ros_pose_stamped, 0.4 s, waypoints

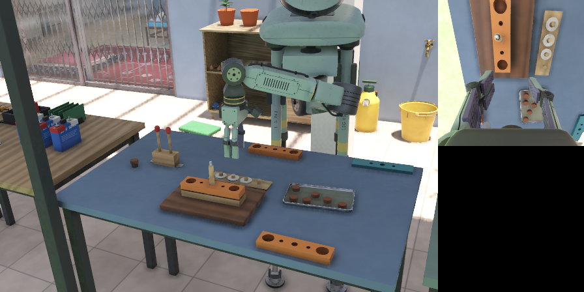R 663 -205 201, 0 0 -100, -98 22 -1, 64. Base. Camera 1984 62 826, -88 -22 -42, -21 98 -6
pose: {position: {x: 0.6630, y: -0.2048, z: 0.2011}, orientation: {x: -0.624, y: 0.781, z: -0.003, w: 0.000}}
gripper: {position: 0.0639}
base: {forward: 0.0000, left: 0.0000, turn_left: 0.000}

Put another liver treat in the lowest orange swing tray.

pose: {position: {x: 0.6450, y: -0.0719, z: 0.1403}, orientation: {x: -0.624, y: 0.781, z: 0.000, w: -0.001}}
gripper: {position: 0.0389}
base: {forward: -0.0001, left: -0.0001, turn_left: 0.000}
